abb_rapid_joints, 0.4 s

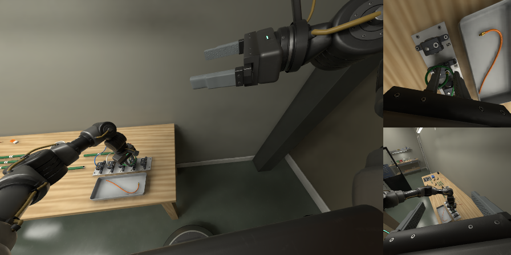R joints 105 49 -46 144 -57 0 -42, 388 -81 1526, 41 86 -29, 91 -41 7, 110. L joints 60 29 -75 64 -78 -23 172, 564 293 918, 0 0 -100, -81 59 0, 30. Torso joints 932. Base. Head -9 47. Camera 129 -13 1628, 68 -11 -73, -16 -99 0
T_ROB_R: MoveAbsJ [105.0,49.3,-46.2,143.8,-57.0,0.5,-42.5], vmax, fine, tool0;
T_ROB_R: g_MoveTo 110.0;
T_ROB_L: MoveAbsJ [60.5,29.3,-74.7,63.8,-77.9,-22.6,172.2], vmax, fine, tool0;
T_ROB_L: g_MoveTo 29.6;
Set_torso [932.1];
Set_base [0.0,0.0,0.0];
Set_head [-9.1,46.6];

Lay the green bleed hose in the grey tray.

T_ROB_R: MoveAbsJ [105.1,49.3,-46.2,143.9,-57.0,0.5,-42.4], vmax, fine, tool0;
T_ROB_L: MoveAbsJ [68.3,31.5,-85.7,71.1,-76.9,-15.1,150.0], vmax, fine, tool0;
Set_base [0.1,0.0,0.0];
